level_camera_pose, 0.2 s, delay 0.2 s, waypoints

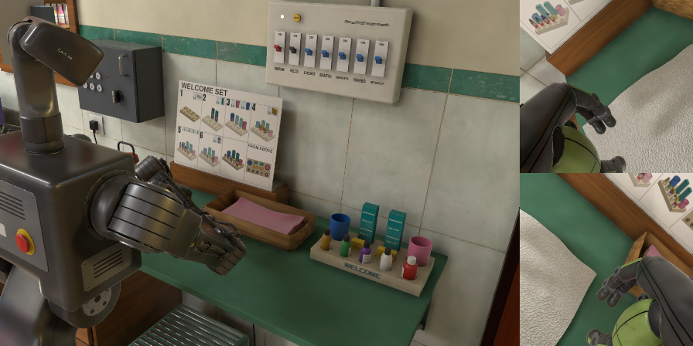R -232 634 1172, -1 100 8, 43 -7 90, 35, tips 15 22 124, 23 71 125, 6 71 125, -10 40 66, -21 39 60. L -406 634 1286, 8 100 2, -62 7 -78, 35, tips 15 -22 124, 24 -71 126, 6 -71 125, -10 -40 66, -22 -39 59. Base. Camera 1559, 2 39 92, 100 -4 0
R442659543499600508543493590035t500500500i500500500m500500500r500500500l500500500 L398659572508600502438507422035t500500500i500500500m500500500r500500500l500500500 B500500500

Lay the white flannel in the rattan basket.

R432665543499600507543494590035i500501500m500501500 L388665572507600500438504421035
